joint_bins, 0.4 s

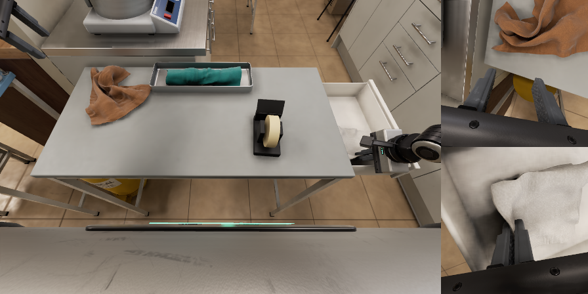R joints 58 84 -102 104 58 -33 -52, 351 -440 727, 31 0 -95, 95 0 31, 3. L joints 64 63 -46 82 75 -89 -79, 526 431 982, 31 -7 -95, -95 0 -31, 50. Torso joints 397. Base. Head 0 62. Camera 104 0 1250, 47 0 -88, 0 -100 0

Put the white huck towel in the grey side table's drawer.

129 127 129 127 130 127 126 46 128 128 128 128 128 128 128 116 128 128 128 128 128 128
